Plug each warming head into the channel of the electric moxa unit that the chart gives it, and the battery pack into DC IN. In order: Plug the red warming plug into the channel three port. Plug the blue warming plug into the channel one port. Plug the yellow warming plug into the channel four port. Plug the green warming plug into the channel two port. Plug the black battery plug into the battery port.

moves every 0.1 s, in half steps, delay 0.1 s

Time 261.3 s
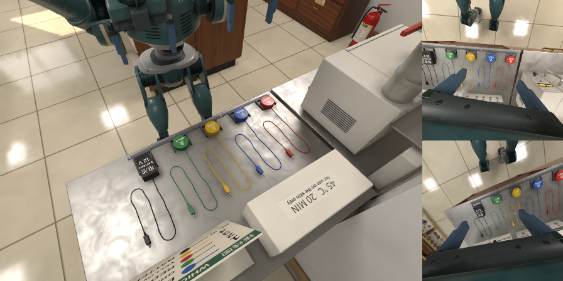C556 R463580368500600500593500536110e390538384 L527580401500600500593500536110e564539465

hold
B501498498
B503494493
B506488487
B509481480
B512476474
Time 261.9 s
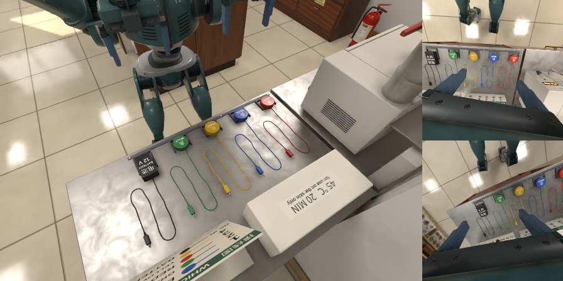C556 R457579365500600500594500534110e386538383 L522580396500600500594500533110e562539460

B514472469
B515468466
B516466464
B517465463
B517465462
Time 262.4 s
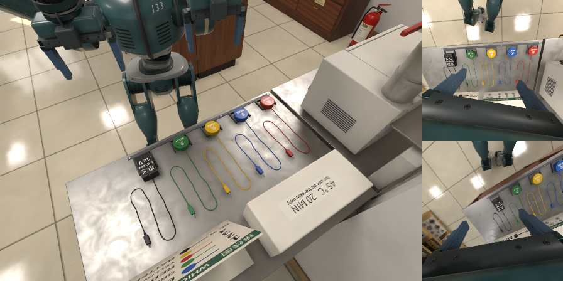C556 R430580352500600500598500521110e364538379 L499580374500600500598500521110e548539435

B516467464
B515469466
B513472470
B511477474
B509482480
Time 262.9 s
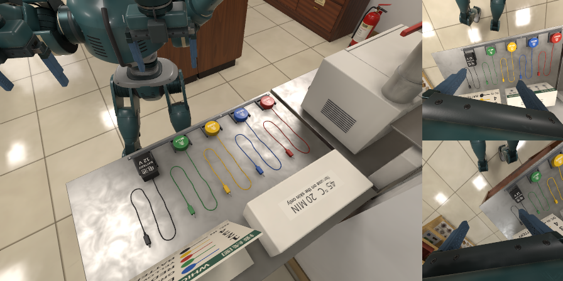C556 R401580342500600500600500509110e338538378 L472580355500600500600500508110e528539408

B506488486
B503494493
hold
hold
hold
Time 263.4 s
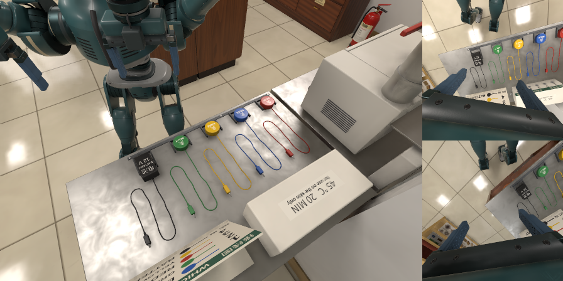C556 R393580341500600500600500505110e329538378 L465580351500600500600500505110e520539400

hold
hold
E510503
E535509
E568517
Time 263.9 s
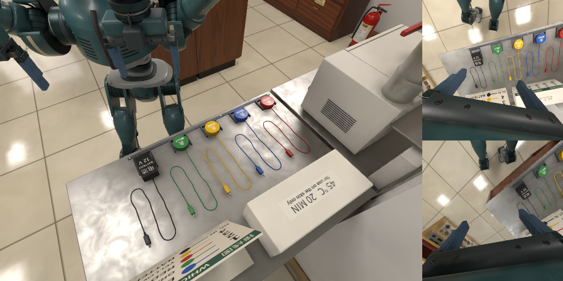C556 R394580341500600500600500505110e329538378 L465580351500600500600500505110e520539400

E596524
E611528
E606527
E584521
hold
